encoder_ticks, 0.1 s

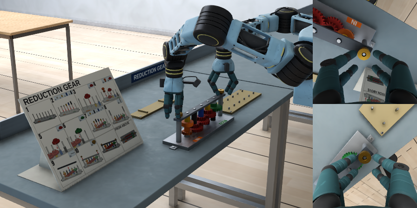R joints 97 29 -99 99 95 -83 -156, 461 -73 128, 0 0 -100, -71 -71 0, 32, tips 18 -24 131, 19 24 131, -19 24 131, -19 -23 131. L joints -51 141 36 100 -62 62 154, 488 239 127, 0 0 -100, -41 91 0, 32, tips 19 24 131, 19 -24 131, -19 -23 131, -19 24 131. Torso joints 708. Base. Camera -384 1598 733, 54 -77 -34, -82 -57 0
3148,2380,922,3169,3128,1100,271,32,18,-24,131,19,24,131,-19,24,131,-19,-23,131,1469,3652,2463,3190,1337,2751,3803,32,19,24,131,19,-24,131,-19,-23,131,-19,24,131,708,0,0,2048

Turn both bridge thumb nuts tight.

3149,2384,921,3175,3129,1099,192,33,18,-24,131,19,25,131,-19,24,131,-19,-24,131,1475,3653,2455,3190,1343,2750,3873,32,19,24,131,19,-25,131,-19,-24,131,-19,24,131,708,0,0,2048
